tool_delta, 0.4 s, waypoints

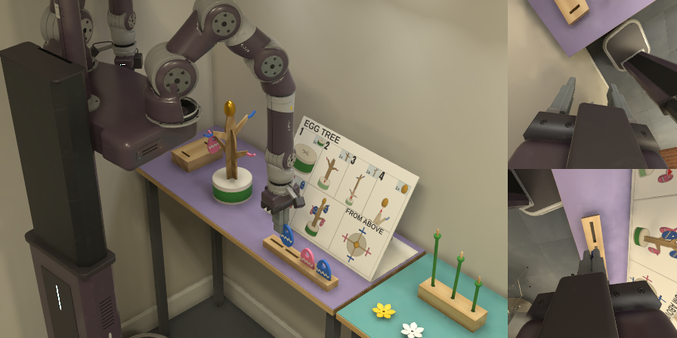R 66 1256 1662, 2 100 0, 76 -1 65, 6. L -364 1039 2025, 0 100 1, -2 1 -100, 61. Base. Camera 2130, 0 54 84, 100 0 0

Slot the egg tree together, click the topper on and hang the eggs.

R573483449500497498494 L499499500500500500500 B500500500
